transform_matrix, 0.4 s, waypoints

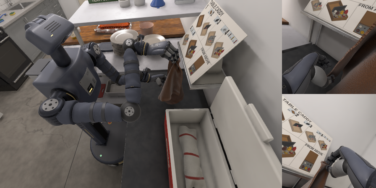R 591 65 442, 70 -9 -71, 70 -9 71, 2, tips 11 41 123, 21 57 126, 4 58 126, -13 50 121, -28 53 110. L 582 108 178, 69 -49 -53, -58 -82 0, 31, tips 16 -27 124, 21 -71 125, 4 -74 125, -12 -73 122, -28 -75 109. Base. Camera 521 -480 848, -14 61 -78, 99 10 -9
right matrix: 0.125 0.699 0.704 0.591 0.992 -0.091 -0.085 0.065 0.005 0.709 -0.705 0.442; gripper: 0.002; thumb: 0.011 0.041 0.123; index: 0.021 0.057 0.126; middle: 0.004 0.058 0.126; ring: -0.013 0.050 0.121; little: -0.028 0.053 0.110
left matrix: 0.435 -0.579 0.690 0.582 -0.305 -0.815 -0.492 0.108 0.847 0.004 -0.531 0.178; gripper: 0.031; thumb: 0.016 -0.027 0.124; index: 0.021 -0.071 0.125; middle: 0.004 -0.074 0.125; ring: -0.012 -0.073 0.122; little: -0.028 -0.075 0.109
base: 0.000 0.000 0.000

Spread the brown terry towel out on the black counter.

right matrix: 0.125 0.699 0.704 0.591 0.992 -0.092 -0.086 0.065 0.005 0.709 -0.705 0.442; gripper: 0.000; thumb: 0.017 0.058 0.116; index: 0.020 0.044 0.121; middle: 0.005 0.051 0.123
left matrix: 0.435 -0.579 0.690 0.589 -0.306 -0.816 -0.491 0.102 0.847 0.002 -0.531 0.178; thumb: 0.015 -0.023 0.124; index: 0.021 -0.071 0.126; middle: 0.004 -0.071 0.125; ring: -0.013 -0.071 0.122; little: -0.027 -0.074 0.109
